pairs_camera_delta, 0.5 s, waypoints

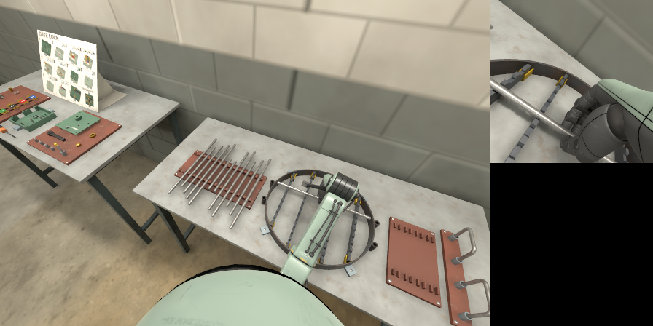R 311 144 851, -3 69 72, 46 -63 62, 6, tips 19 43 148, 30 68 150, 8 68 149, -14 51 67. Head -3 49. Camera 774, 0 -66 -75

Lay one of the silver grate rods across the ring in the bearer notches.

position x=+0 y=-1 z=-1 rotation rx=+0.1 ry=+0.0 rz=+0.0 grip=+2 thumb thumb_x=+0 thumb_y=-1 thumb_z=+0 index index_x=+0 index_y=+1 index_z=+0 middle middle_x=+0 middle_y=+1 middle_z=+0 ring ring_x=+0 ring_y=+0 ring_z=+0
